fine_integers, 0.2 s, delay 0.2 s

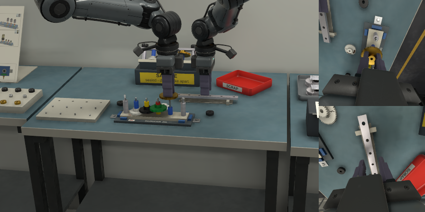R 515 -155 45, 0 0 -100, 100 -1 0, 37. L 357 -63 96, 0 0 -100, -100 0 0, 19. Base. Camera -1122 -388 693, 89 22 -39, 22 -98 -4
51480,-15515,4476,-22268,-22139,15,3683,35745,-6299,9632,-22229,22151,10,1912,0,0,0

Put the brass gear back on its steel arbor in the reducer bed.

51503,-15483,4487,-22273,-22140,11,3683,35363,-6612,9627,-22240,22155,19,0,-13,10,0
